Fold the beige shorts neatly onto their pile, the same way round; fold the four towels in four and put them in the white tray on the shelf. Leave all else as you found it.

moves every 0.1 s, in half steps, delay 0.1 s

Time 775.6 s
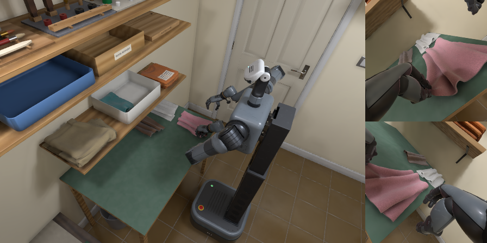C546 R583819601496600501402496519050t517513624i527580625m506580625r484580621e674714581 L557833538496600503584505446000t516460624i524444626m506442624r487451621e536773446

R489508480500504500500 L464486462e472488461
R489506480500504500500 L465488459
R492508480500504500500 L465490459
R492508480501504501500 L466494461
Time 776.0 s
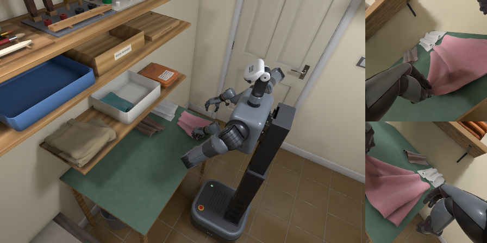C546 R581821597496600501403496522050t517513624i527580625m506580625r484580621e675718580 L549830529496600503584505446000t516460624i524444626m506442624r487451621e529771437

R494508481500506500500 L467498462
R494506481500508500500 L467500459e477482461
R492508480500508500500 L467500459
R494510481500506500500 L466500461
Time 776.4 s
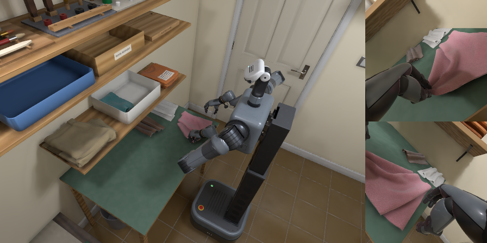C546 R580822593496600501404495527050t517513624i527580625m506580625r484580621e677723578 L542829521496600503584505446000t516460624i524444626m506442624r487451621e525768427

R494508481500506500500 L466500461497500500500
R495508480500506500500 L467500459
R495508480500506500500 L469500458e484476457
R495508480500506500500 L469500461e487476460
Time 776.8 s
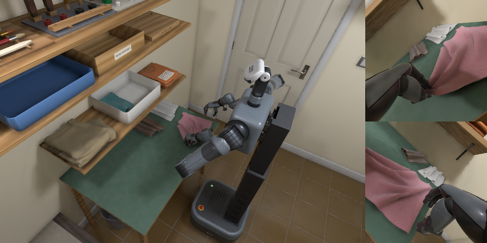C546 R578824589496600501405496531050t517513624i527580625m506580625r484580621e678728576 L535829512496600501584504446000t516460624i524444626m506442624r487451621e521763418

R496504487 L480500475e492484474
R499502496500502500500 Le497494491
hold
hold
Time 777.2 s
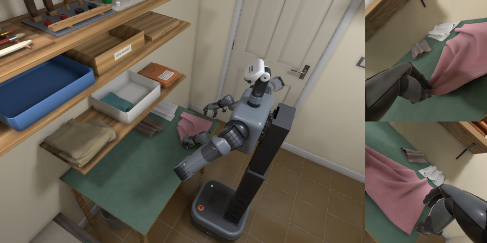C546 R578825586496600501406496533050t517513624i527580625m506580625r484580621e678731574 L531829508496600502584504446000t516460624i524444626m506442624r487451621e520760413

hold
hold
hold
hold
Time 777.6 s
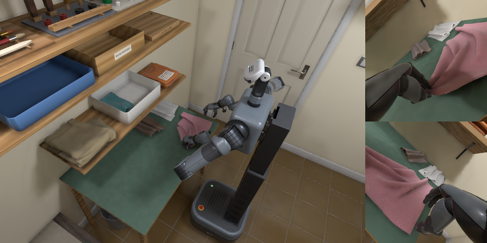C546 R578825587496600501406496533050t517513624i527580625m506580625r484580621e678731574 L532829508496600501584504446000t516460624i524444626m506442624r487451621e520760413

hold
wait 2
R503514492501502501500
R506528483
R508534482500504500500
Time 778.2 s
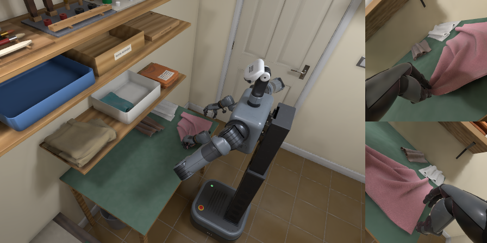C546 R578827585495600502406495534050t517513624i527580625m506580625r484580621e679733573 L532829508496600501584504446000t516460624i524444626m506442624r487451621e520760413

R506534486
R503536492501502501500
R502536496500502503500
R501536499
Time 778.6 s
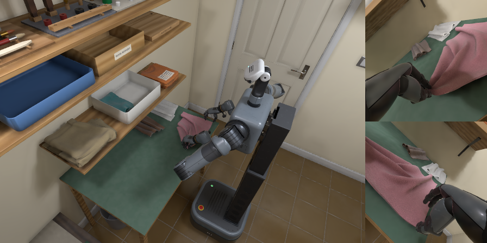C546 R579835583495600502407495536050t517513624i527580625m506580625r484580621e680741567 L532829508496600501584504446000t516460624i524444626m506442624r487451621e520760413

R500536500
R500522500
R500506500
R500500500
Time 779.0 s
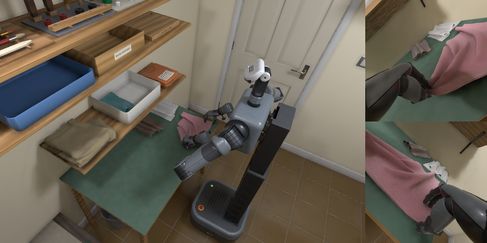C546 R579841583494600502407494536050t517513624i527580625m506580625r484580621e679747564 L532829508496600501584504446000t516460624i524444626m506442624r487451621e520760413

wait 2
R500502500
R500504500
R500504500
R500504500
R499504499
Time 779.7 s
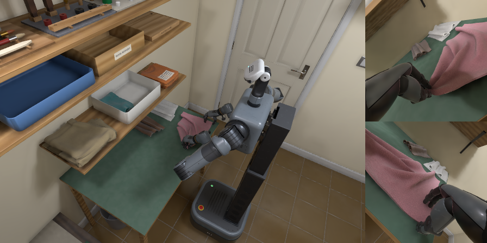C546 R579842583494600502407494536050t517513624i527580625m506580625r484580621e679748564 L532829508496600501584504446000t516460624i524444626m506442624r487451621e520760413

R500506500
R500506500
hold
hold
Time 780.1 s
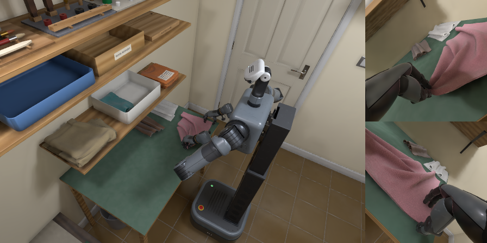C546 R579842583494600502407494536051t516513624i527580625m506580625r484580621e679748564 L532829508496600501584504446000t516460624i524444626m506442624r487451621e520760413

Rt500507500i500495500m500495500r500495500
hold
Ri500495500m500495500
Ri499494500m500494500r500495500
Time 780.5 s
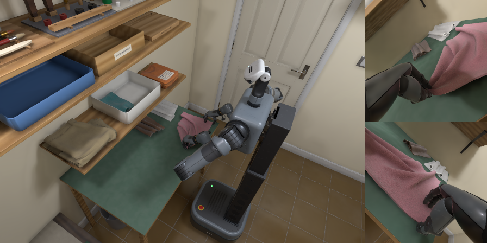C546 R579842583495600502407495536047t516513624i526577625m506577625r485576621e679748564 L532829508496600501584504446000t516460624i524444626m506442624r487451621e520760413

Ri499494500m500495500r500495500
Ri499494500m500494500r500495500
Ri499493500m500494500r500495500
R501504501t501507500i499493500m500494500r500495500
